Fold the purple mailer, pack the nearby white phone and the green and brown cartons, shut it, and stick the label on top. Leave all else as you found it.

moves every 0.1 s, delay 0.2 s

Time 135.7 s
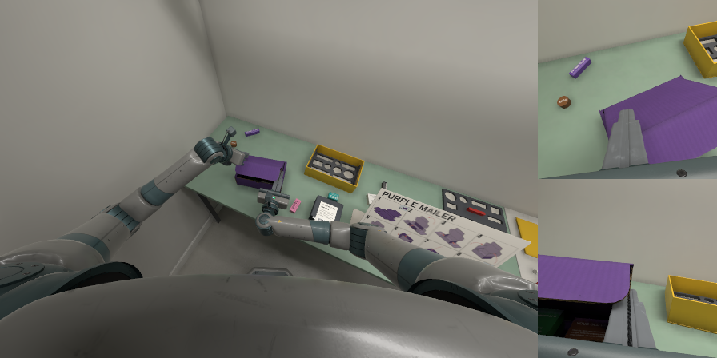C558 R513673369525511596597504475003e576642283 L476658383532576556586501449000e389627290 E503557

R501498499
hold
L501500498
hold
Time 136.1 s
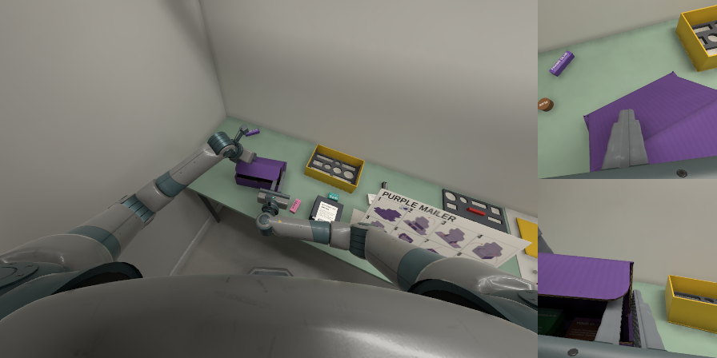C558 R514673369525511596597504475014e576642283 L482663385532581549584500446000e397626298 E503557

hold
hold
R495497478e499503495
R491495457500499500500e501507486
R491496442499494500500e515507479
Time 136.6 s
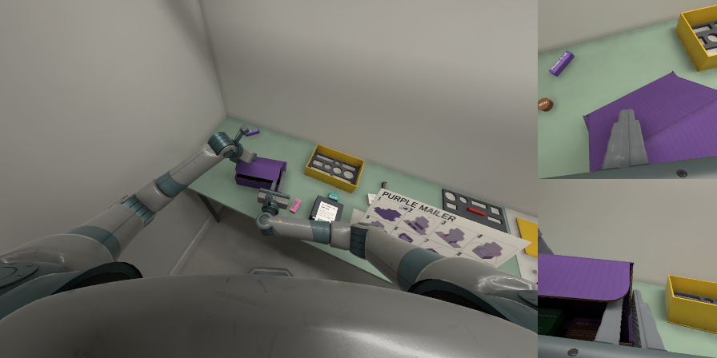C558 R514673369525511596597504475014e576642283 L482663385532581549584500446000e397626298 E503557

R494497441499488499495e530504479
R487496451498483499500e531499487
R473492465498480498492e521497497
R458488484498480498500e508493510
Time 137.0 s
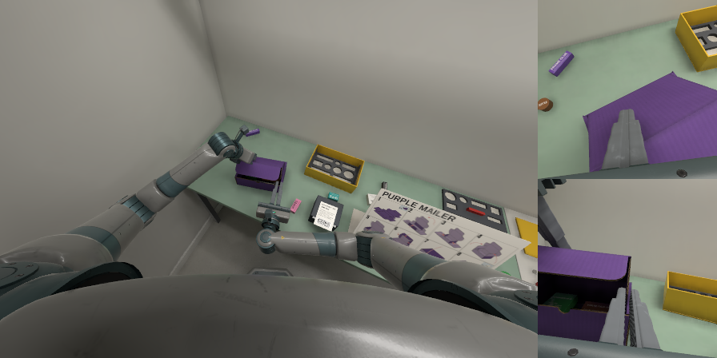C558 R511672351517512598598503483008e580644277 L482664385532581549584500446000e397626298 E503557

R449485500498480498500e498491520
R445483510498480498500e494487528
R447483512498480499500e493486529
R462488509498486499500
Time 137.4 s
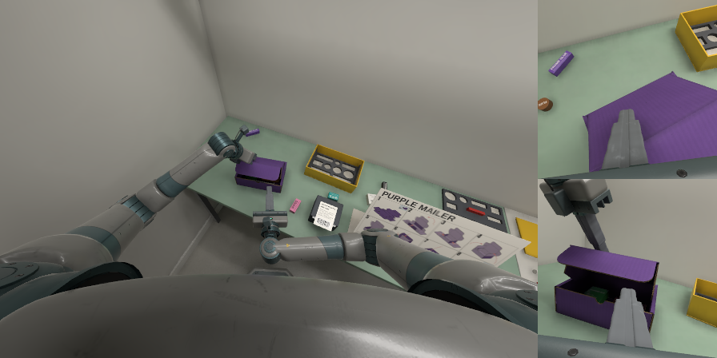C558 R497668346494515599600501506000e584642279 L482664385532581549584500446000e397626298 E503557

hold
hold
R499498499500499500500
hold
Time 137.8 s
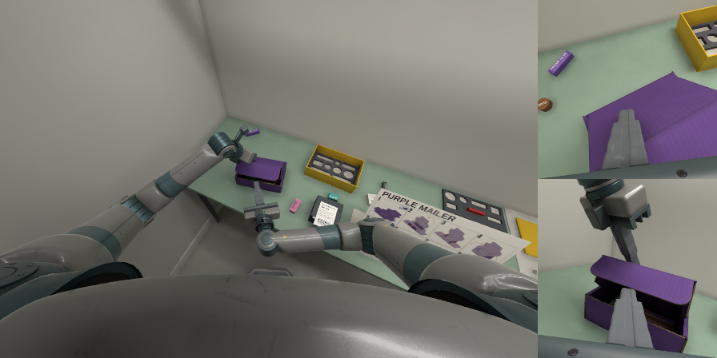C558 R485665349480517596598500520000e582639286 L482664385532581549584500446000e397626297 E503557

R501499499
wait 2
R501500500 L500500500
hold
L500501500
R501499499
hold
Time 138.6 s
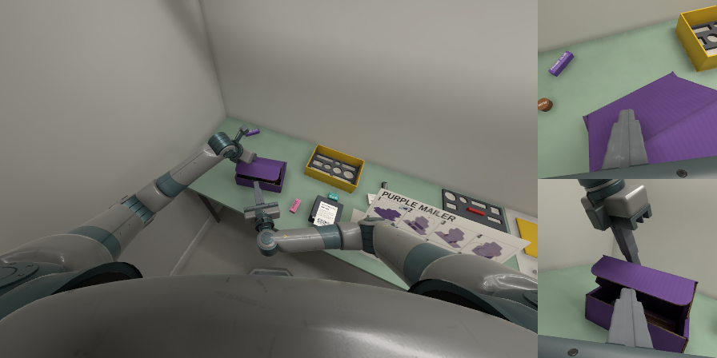C558 R485665349479517596598500521000e582639286 L482664385532581549584500446000e397626298 E503557

R501499499
hold
R502500505 L500503500
R504501516500499500500 L499507502
R505506525e504492512 L498510502
R506514527e502493511 L499509501
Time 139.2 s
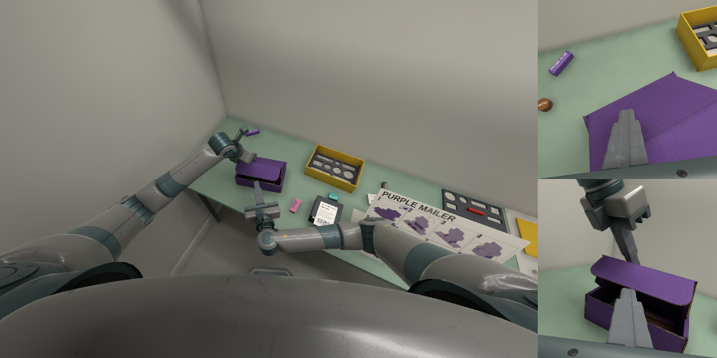C558 R485665350479517596598500521000e583639286 L482664385532581549584499446000e397626298 E503557

R505521524e499495508 L499506499
R506521522e498497506 L499505497
R506518523e497497506 L500505495
R506515523e497496507 L500506495
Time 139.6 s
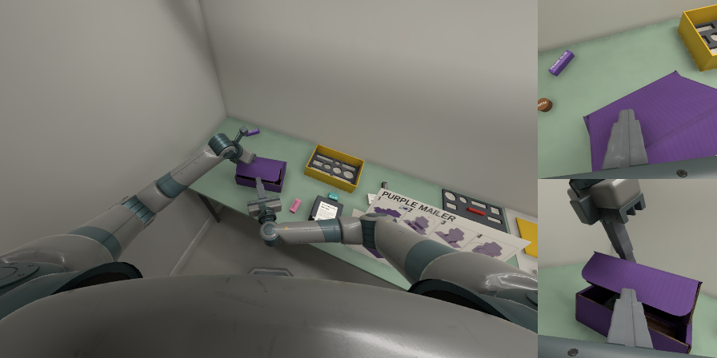C558 R487670358478517596598500522000e583637289 L482666386532581550584500446000e397627297 E503557

R505512520 L500508494
R503510512 L499509493
R501507503 L499513491
R500505496 L498517489
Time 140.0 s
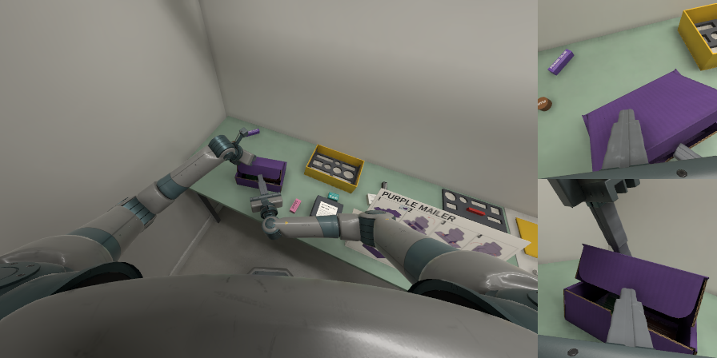C558 R489676366479517596598500522000e583636291 L482667386532581550584500446000e397627296 E503557

R498500485 L498523488
R494494470e499507490 L498529488
R491489460e499509487 L499531490
R491486460e498508488 L500530493
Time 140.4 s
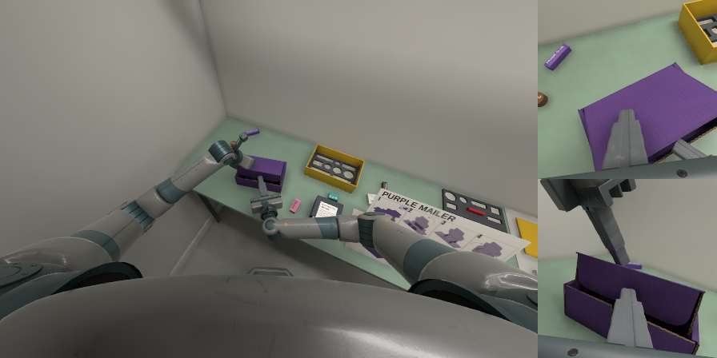C558 R488678363479518596598500522000e582637290 L481672383532580550584500446000e397629294 E503557

R493488469 L501522496
R496492482
L501498498
L501483498
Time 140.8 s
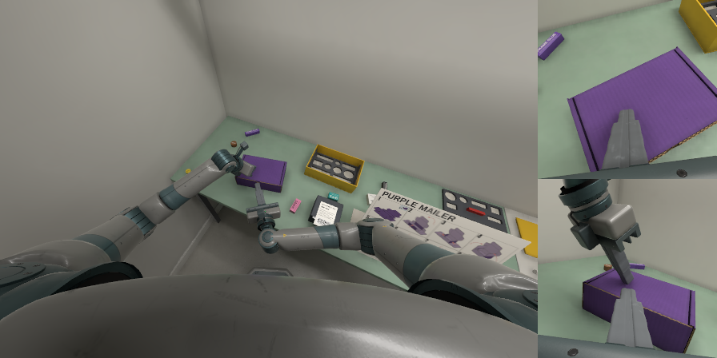C558 R486674352479518596598500522000e582639286 L481681382532581549584500446000e397632290 E503557

R501499499 L500470499
L500461500
L500460499
L501461499
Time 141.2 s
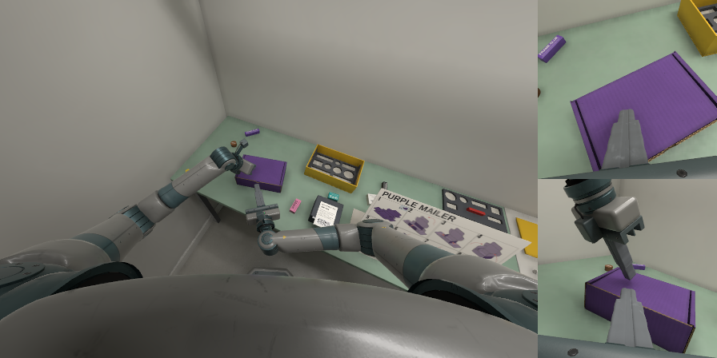C558 R485673351479517596598500522000e582640285 L481675381532581549584500446000e397631291 E503557

L501468499e497489513
L501480499e498492509
Le499496505
hold
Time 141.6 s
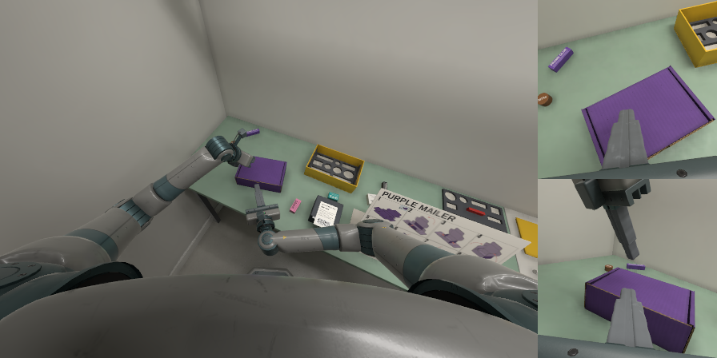C558 R485673351479517596598500522000e582640285 L481664381532581549584500446000e395627295 E503557

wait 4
R500499499
hold
hold
B497503497
B490510489
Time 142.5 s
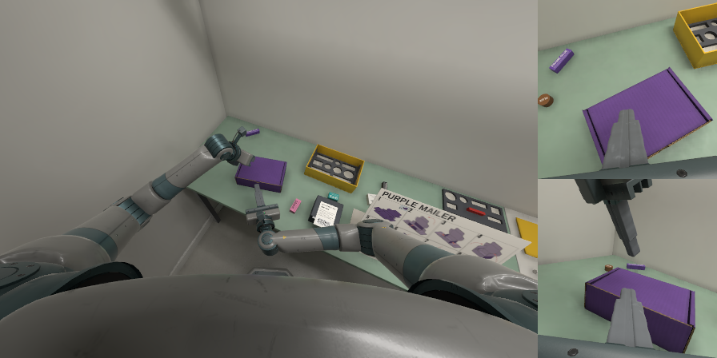C558 R485673351479517596598500522000e582640285 L481663381532581549584500446000e395626296 E503557

B479521478
B469531468
B463539462
B461542459
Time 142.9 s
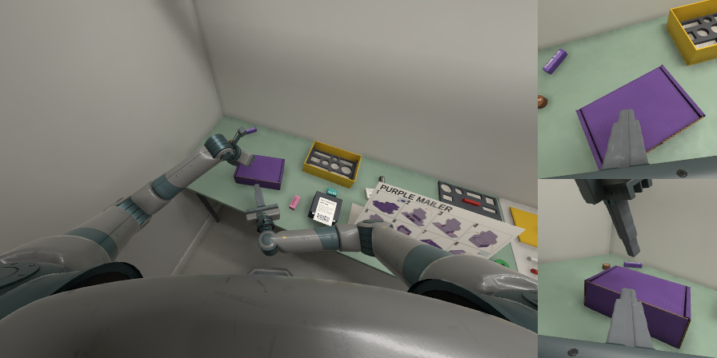C558 R484673350479518596598500522000e581639285 L480663380532581549584500446000e394626294 E503557

B461541459
B466536463
B473528471
B483517482
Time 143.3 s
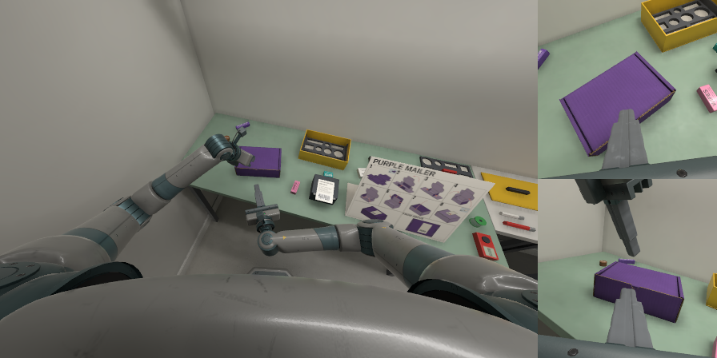C558 R486673351479517596598500522000e583640289 L481662382532581549584500446000e396626297 E503557

L503500501 B493506492
hold
hold
hold
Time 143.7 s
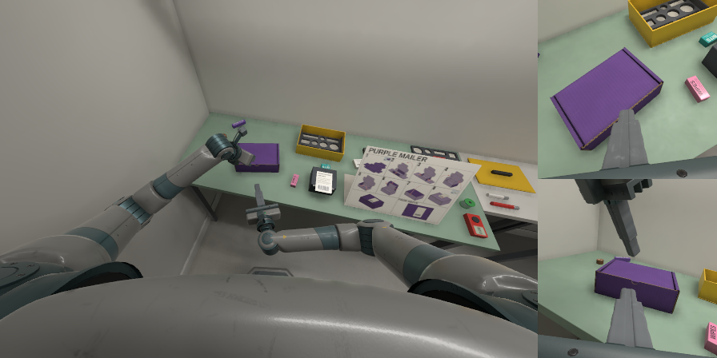C558 R486673352479517596598500522000e583640286 L482662382532581549584500446000e396626297 E503557

hold
hold
hold
hold
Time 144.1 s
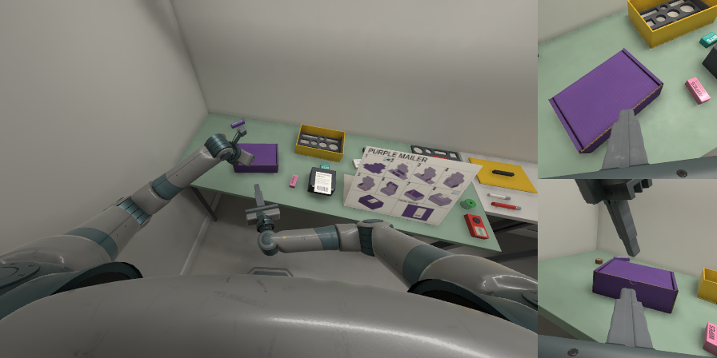C558 R485673351479517596598500522000e582640285 L481663381532581549584500446000e395626296 E503557

hold
hold
hold
hold
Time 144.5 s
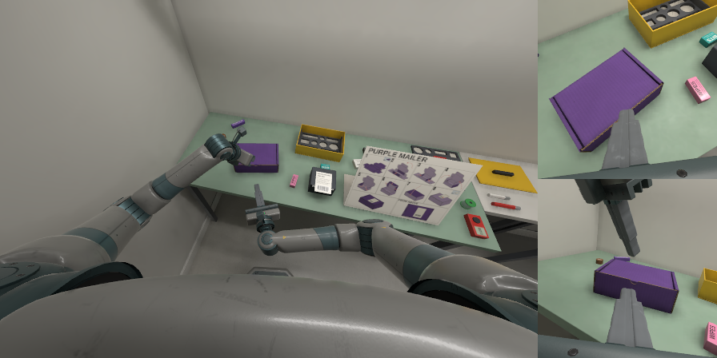C558 R485673351479517596598500522000e581640285 L481663381532581549584500446000e395626296 E503557

R513499496499500492510 L495501511495496498500
R527499494499499485509 L490503524490491496500
R537498493498499479500e529488506 L486503535486488494500
R541499492498499477504e530486507 L486504537485487493500
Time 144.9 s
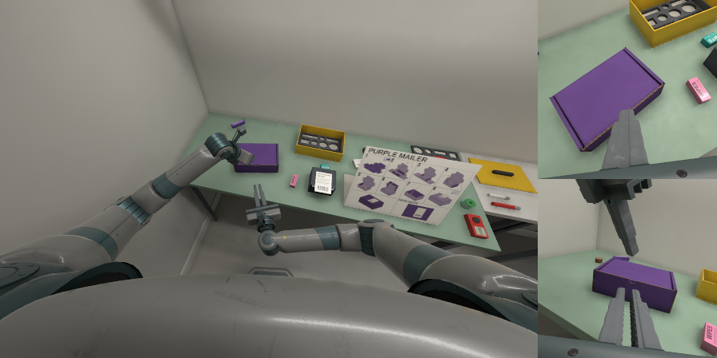C558 R487673350479519596598496522009e582639285 L480663383532582548585497448000e395626297 E503557

R541498492498499477500e528486507 L485504537485487493500
R540499491498499477504e527486505 L484504537485487494500
R540498491498499477500e526486505 L484503536485487494500
R540498492498500477504e524486504 L484503537485486494500
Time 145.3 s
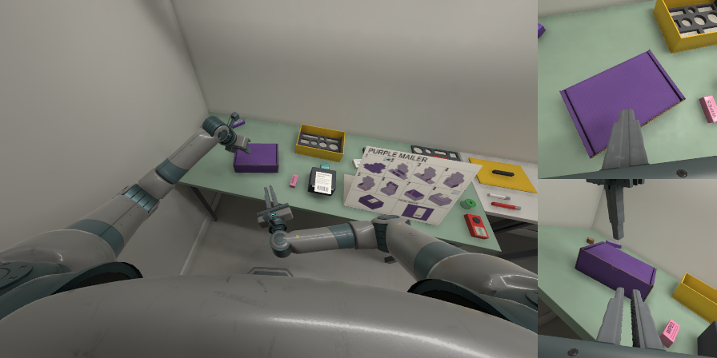C558 R500673348484526595593471524015e592635286 L474665396532587537591482463000e399622304 E503557

R541499491498500476500e523487504 L484504537485486494500
R540498492498500476504e522486504 L484504537486486494500
R540498491498499476500e522486504 L484504537486487494500
R540498492498499477504e521486503 L485503535487488494500
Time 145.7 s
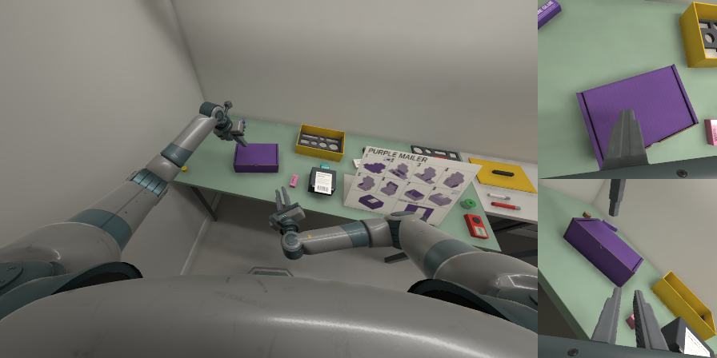C558 R514673345491532594581448525023e601631288 L469667409534590526594470482000e407616314 E503557

R540498492498499477500e520486502 L490502524490491496500
R540498492498500477503e519487502 L495500511
R540498491498500477500e518487502
R540498490499500477500e517487502
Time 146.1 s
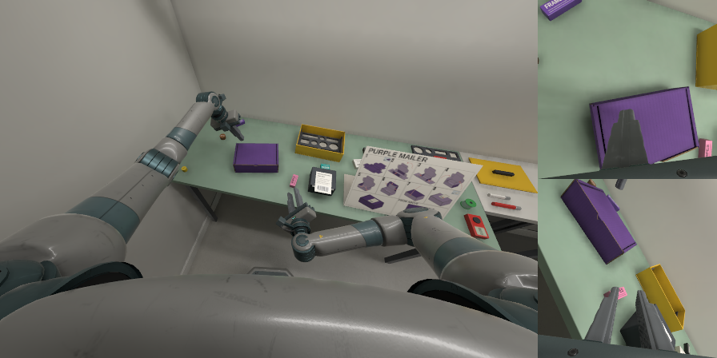C558 R527672343498535594564428528030e608626288 L465668419537591517593463498000e416607324 E503557

R540498491499499476500
R540499491498499476500
R540499492498500476500
R540498492498500477500e519493488
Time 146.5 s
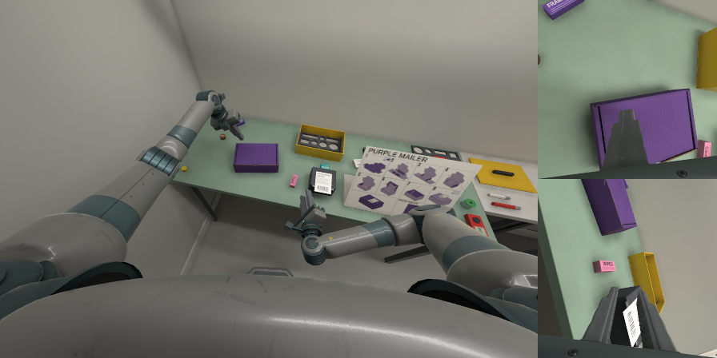C558 R540672340507536593542414530030e614622289 L464668420537591517593463499000e417606325 E503557

R539498491498500477500e520496482 L500499499
R538499491498499478500e522498477
R527498494499500484500e515499483
R514499496e508500490
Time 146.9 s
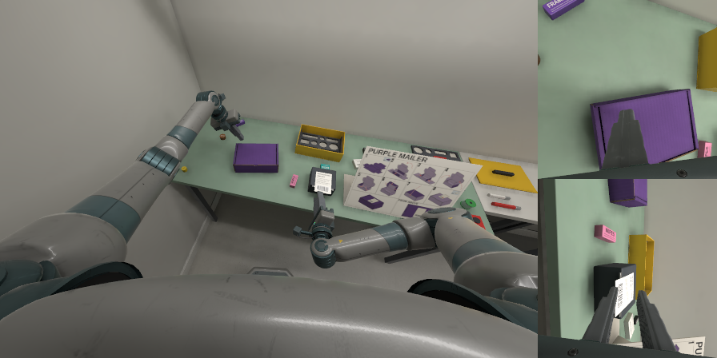C558 R554672337517535592517407533030e621619285 L464668420537591517593463499000e417606325 E503557

R504499499500500497500
R500500499
hold
hold
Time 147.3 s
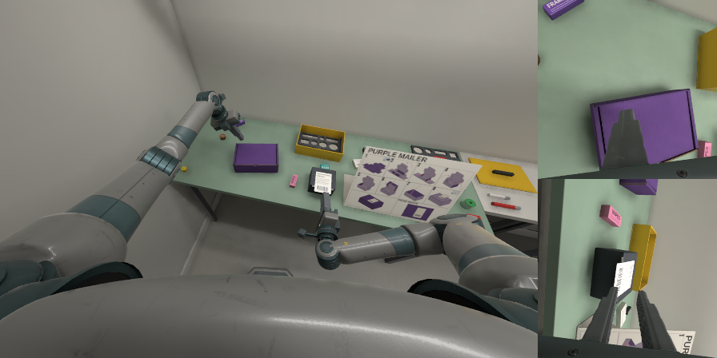C558 R559672337520534592507406533030e624619281 L464668420537591517593463499000e417606326 E503557

hold
hold
L499498498
R499499499
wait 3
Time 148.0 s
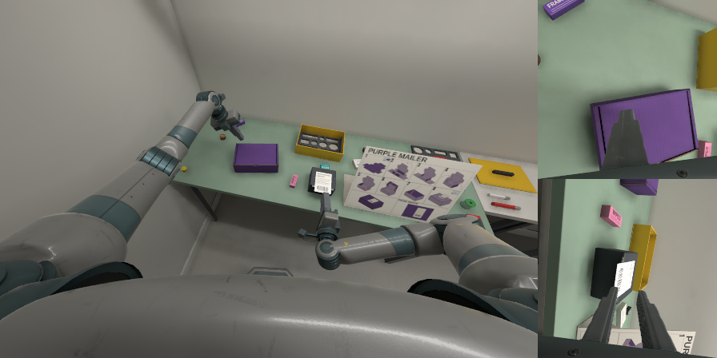C558 R559672336520534592507406533030e624619281 L464668420537591517593463499000e417606325 E503557

R502515513
R505529528
R508530538
R509521539e495495514
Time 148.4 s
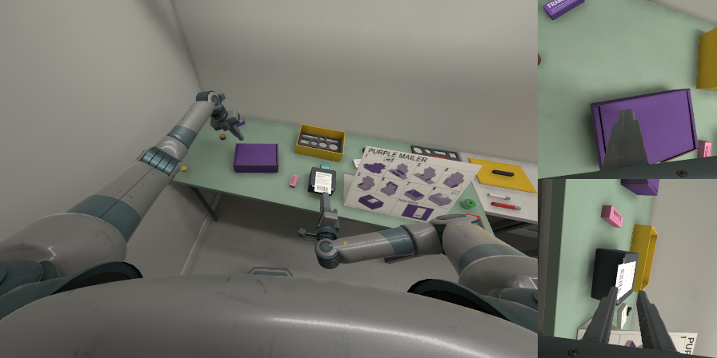C558 R559674339520534592507406533030e624619281 L464668420537591517593463499000e417606325 E503557

R506510527
hold
hold
R500499499
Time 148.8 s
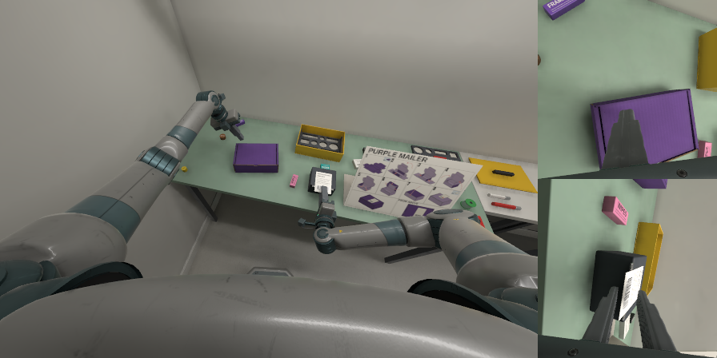C558 R562681350520534592507406533030e622618284 L464668420537591517593463499000e417606325 E503557

hold
R500499499500500500470
hold
hold
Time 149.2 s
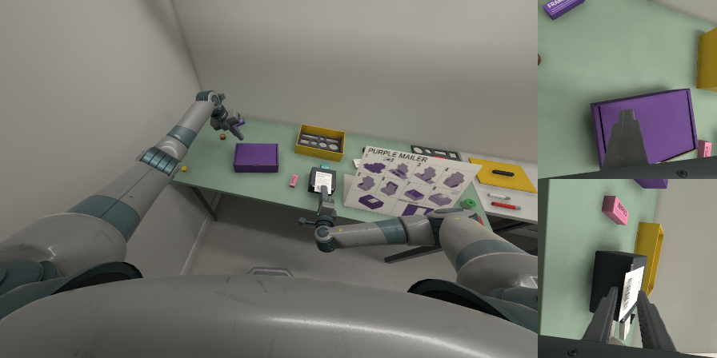C558 R562682351520534592507406533028e622618285 L464668420537591517593463499000e417606325 E503557

hold
R500499497
R499491495
R498480492
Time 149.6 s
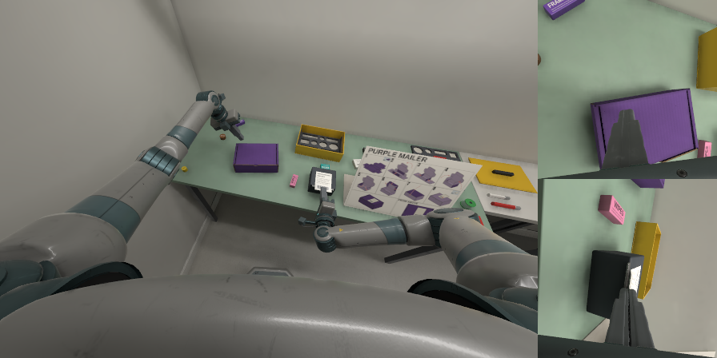C558 R562680351520532592507405532000e623618285 L464668420537591517593463499000e417606326 E503557

R497468487
R497462485e509489503
R497461487e507489504
R497462489e506490505
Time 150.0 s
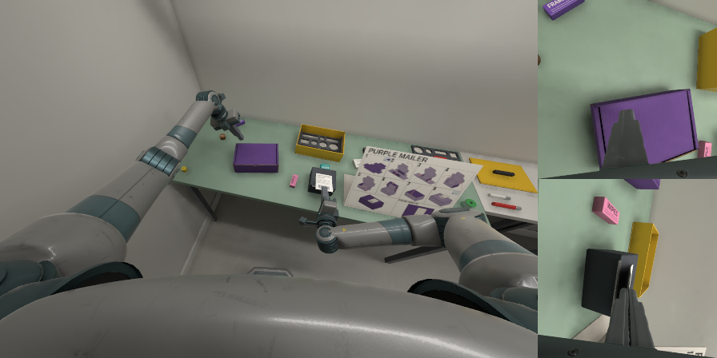C558 R561674348520534592507406534000e624616284 L464668420537591517593463499000e417606325 E503557

R498463489e505491504
R487469499
R470481515502498500500
R453492530502497500500
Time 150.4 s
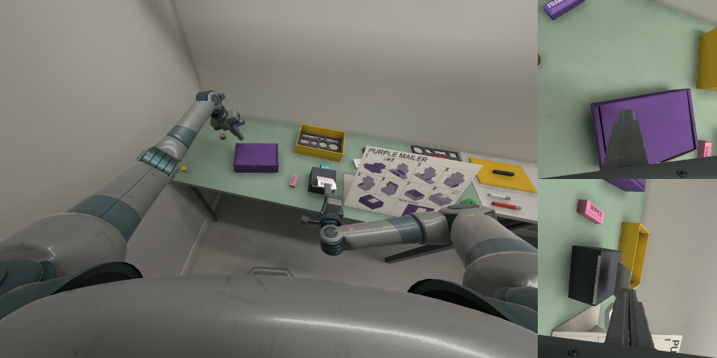C558 R560661345520535592507406534000e627613285 L464668420537591517593463499000e417606325 E503557

R444499539502496499500e455510534
R441500542502496500500e452507535
R441500542502496500500e452505534
R441501541501495500500e452504531
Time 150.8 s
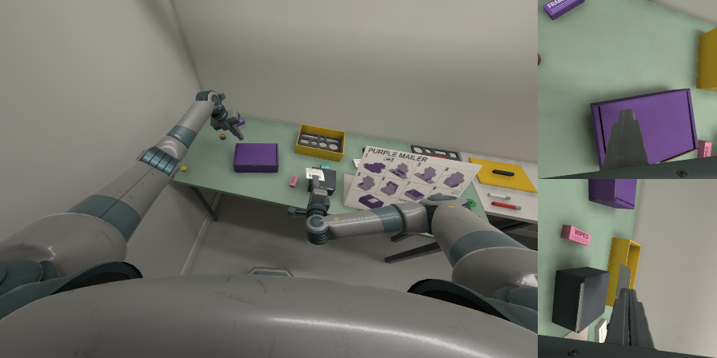C558 R546659355517533593506405532000e618615293 L464668420537591517593463499000e417606325 E503557

R442500541501495500500e452503529
R442500541501495500500e452501527
R442500541501495500500e451499524
R442501542501495500500e450497523
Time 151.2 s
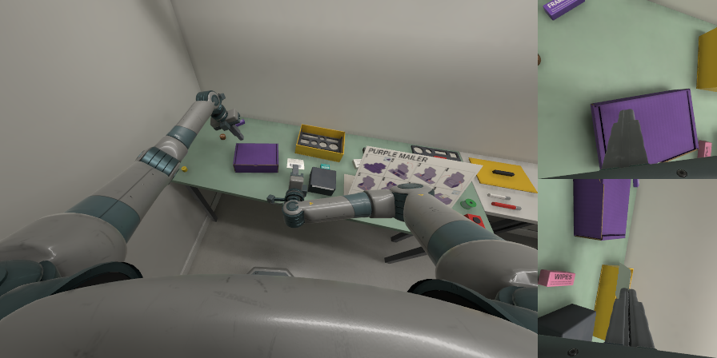C558 R526659369512531594504405531000e602617303 L464668420537591517593463499000e417606325 E503557

R442501542501495500500e449496521
R442501541501495500500e448496519
R442500541501495500500e447495517
R442500541501495500500e445494514
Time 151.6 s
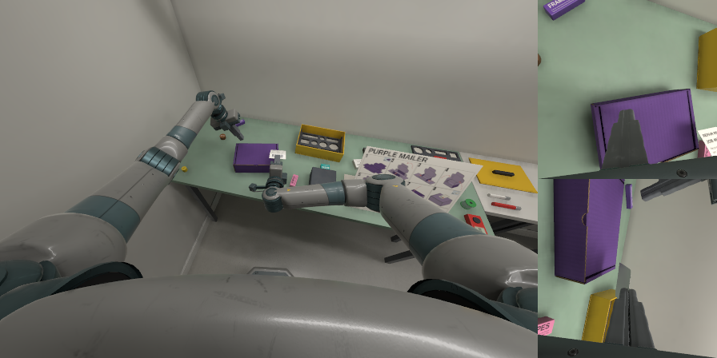C558 R506660383508529595502404529000e585617311 L464668420537591517593463499000e417606325 E503557

R442500541501495500500e443492512
R452500533501496501500e452492509
R471500520501497501500
hold
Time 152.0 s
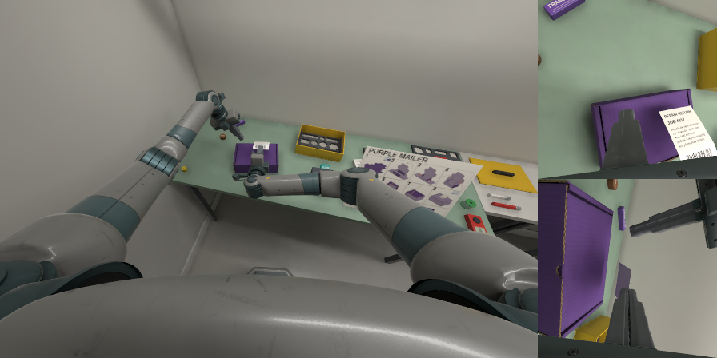C558 R487660397503528596500404528000e566615316 L464668419537591517593463499000e417606325 E503557

hold
hold
hold
hold
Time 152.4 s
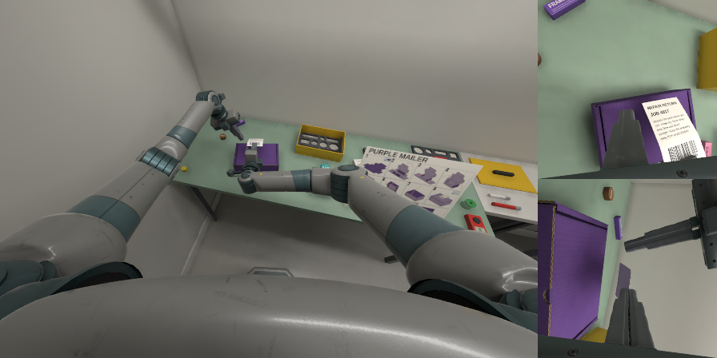C558 R482661401501527596501404527000e559614317 L464668419537591517593463499000e417606325 E503557

R500499499
R500507497
R501521495
R502532490500500499500 L507502499
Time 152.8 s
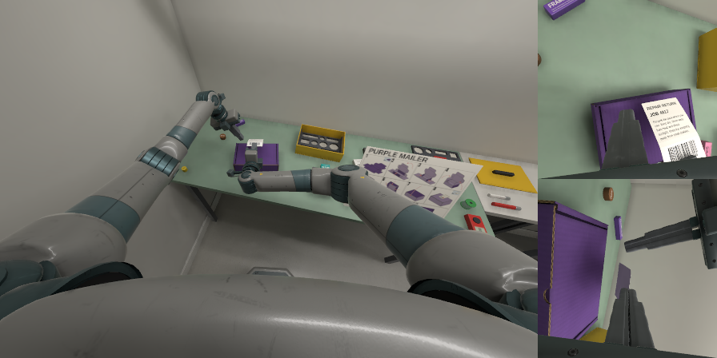C558 R482661401501527596500404527000e559614317 L464668419537591517593463499000e417606325 E503557

R502535487 L518508500
R501533486 L529513501500500499500
R501531487 L535516501
R501525490 L539518501
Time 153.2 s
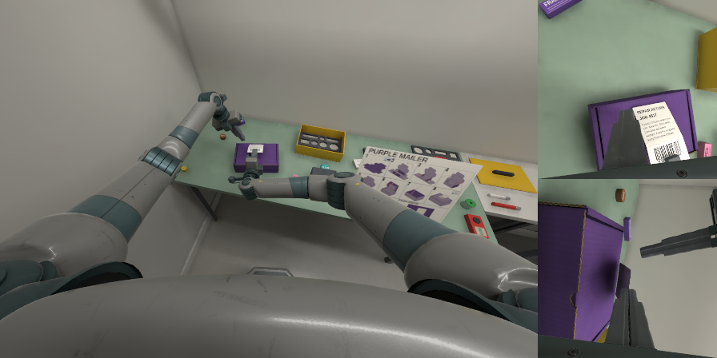C558 R482671398501527596500404527000e557618314 L467670420537591517593463499000e419606325 E503557

L545521500
R501505497 L540522498
Re499497503 L527519498
R501498499 L512514498
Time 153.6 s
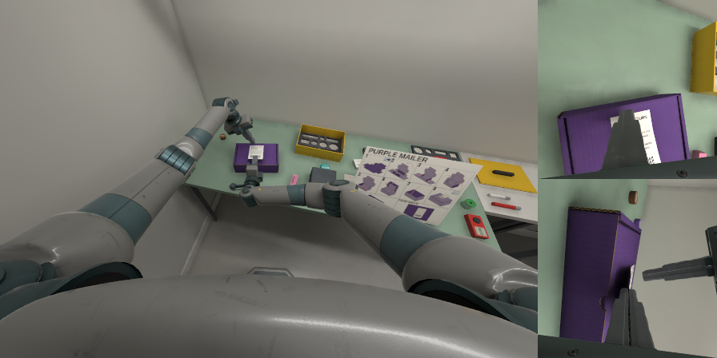C558 R482679396501527596500404527000e554623309 L481677421538591517592462499000e429606327 E503557

R501495499
R500494497500499500512
R500495495
R500497483
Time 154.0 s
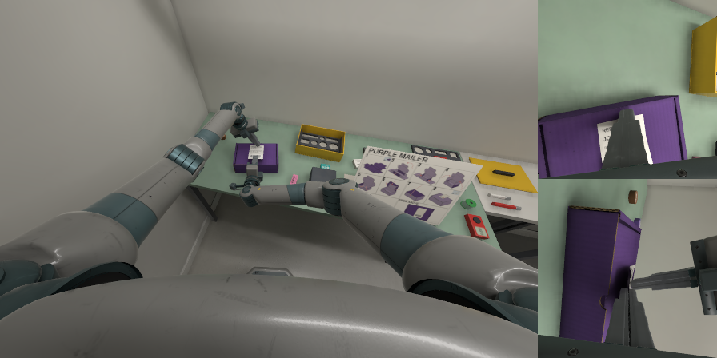C558 R482678396501527596500404527000e554622310 L485681421538591517592462499000e436606328 E503557

R499499465
R500507460
R500521471
R501527487500501500500 L500501492
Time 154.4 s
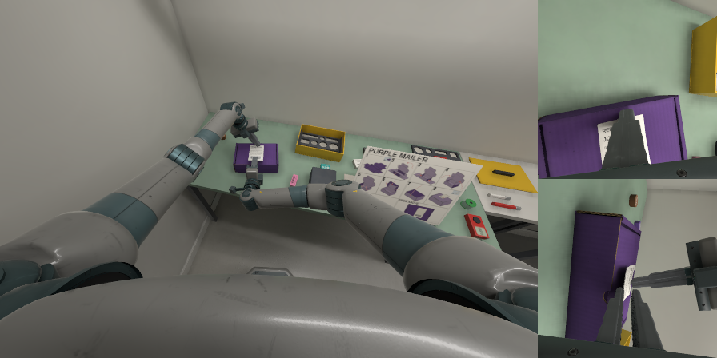C558 R481677389500528596500404528012e557623310 L485681421538591517592462499000e436606328 E503557

R501521500e488505494 L500502482
R501510505 L500503471
L499503464500500500500
L500503460
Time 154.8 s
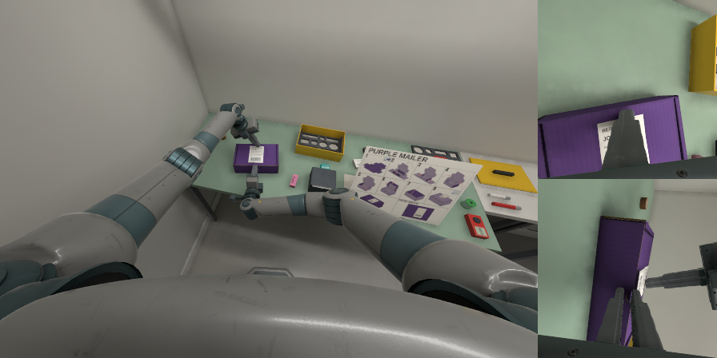C558 R482685385501527596500404527012e555627305 L485680418538591518592462499000e434608326 E503557

L500503460
L500504461
L500503462e480517480
L500503467e484512484
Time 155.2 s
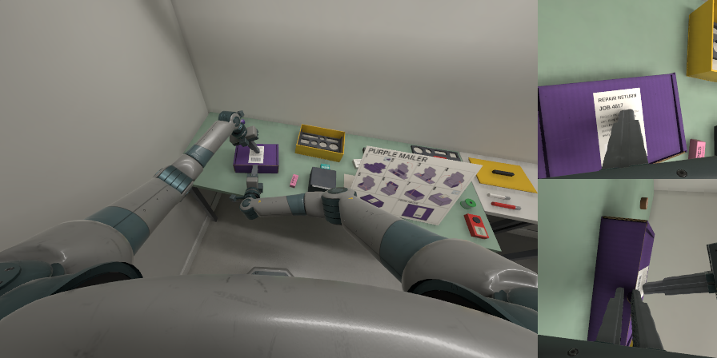C558 R482685386501527596500404527012e555627306 L485681407538591519592462499000e425618318 E503557

hold
R504495493 L497491488498501500510
R509487477 L492470494498501500507
R520476469500500500526 L478454497499500500527
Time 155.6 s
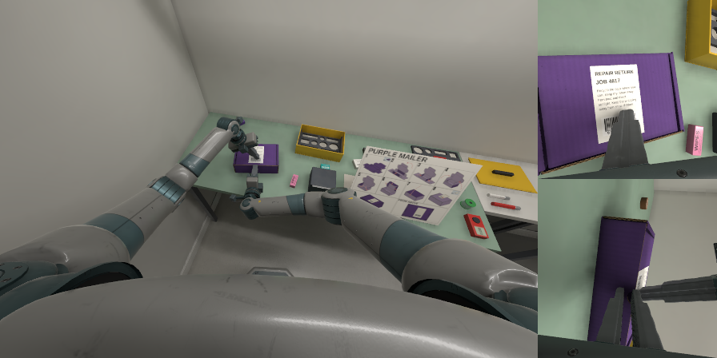C558 R482685386501527596500404527012e555627306 L485681399538591519592462499003e419623312 E503557

R532467472 L464446499
R544462483501500500540e555487509 L452451498500500500540
R550460491501500500540e557481511 L445457499500500500533
R543466496500500500540 L453466500
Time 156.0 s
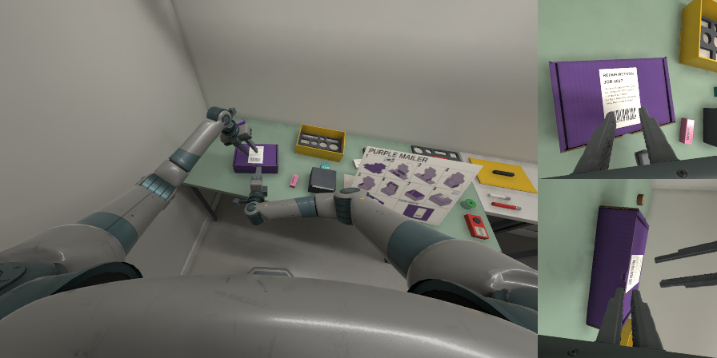C558 R489678377501528596500404528012e564627305 L477668398538591518592462499052e412620312 E503557

R527479498500500500522 L470479500
hold
hold
R502498499
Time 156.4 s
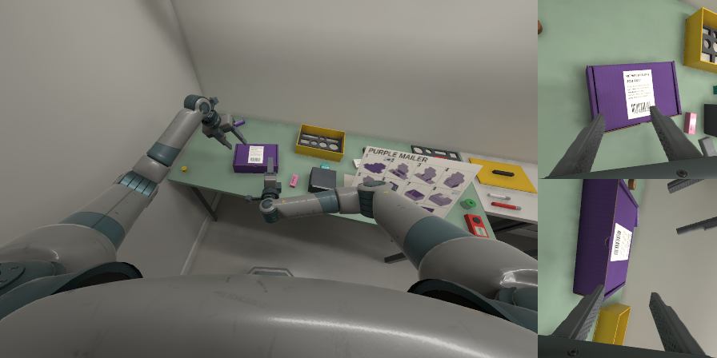C558 R501668376500528596500404528070e581621308 L463657398538591518592462499070e400616311 E503557

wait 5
R501499499 L502499499
hold
hold
hold
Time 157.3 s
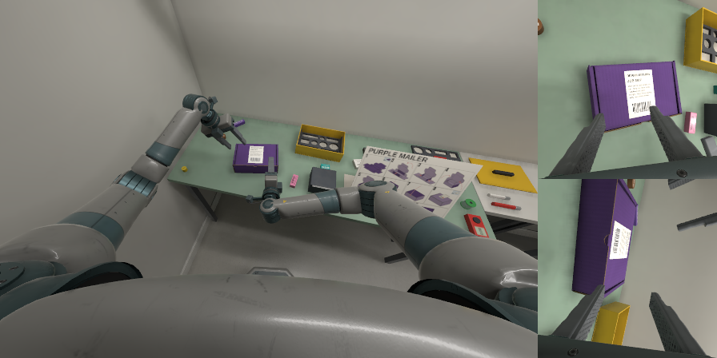C558 R502668376501528596500404528070e581621308 L462657398538591518592462499070e400615311 E503557

hold
hold
hold
hold
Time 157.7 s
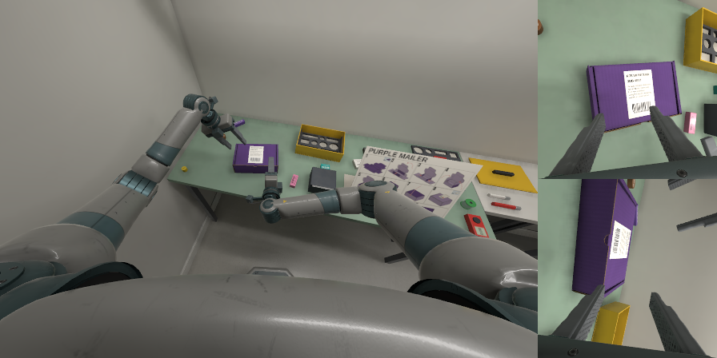C558 R502668376501528596500404528070e581621308 L462657398538591518592462499070e400615311 E503557

hold
hold
hold
hold
